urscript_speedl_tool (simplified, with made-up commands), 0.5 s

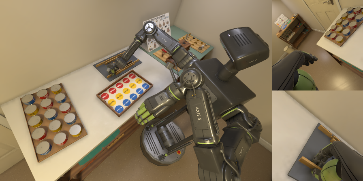R -114 826 773, 0 100 -1, -69 1 73, 2, tips 15 37 124, 24 54 125, 6 54 125, -9 40 59, -20 38 56. L 116 485 252, 0 100 0, 93 0 37, 96, tips 15 12 123, 21 -106 124, 4 -106 125, -13 -107 122, -28 -104 102. Base. Camera 851, 9 80 60, 99 -12 0

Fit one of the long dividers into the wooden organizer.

right: speedl(in_tool([0.125, -0.002, 0.001, 0.00, 0.00, 0.00]), a=5)
right: rq_move(255)
right: set_thumb([0.000, 0.000, 0.000])
right: set_index([0.000, 0.000, 0.000])
right: set_middle([0.000, 0.000, 0.000])
right: set_ring([0.000, 0.000, 0.000])
right: set_little([0.000, 0.000, 0.000])
left: speedl(in_tool([-0.001, -0.001, 0.000, 0.00, 0.00, 0.00]), a=5)
left: rq_move(0)
left: set_thumb([0.000, 0.000, 0.000])
left: set_index([0.000, 0.000, 0.000])
left: set_middle([0.000, 0.000, 0.000])
left: set_ring([0.000, 0.000, 0.000])
left: set_little([0.000, 0.000, 0.000])
set_base([0.000, 0.000, 0.000])
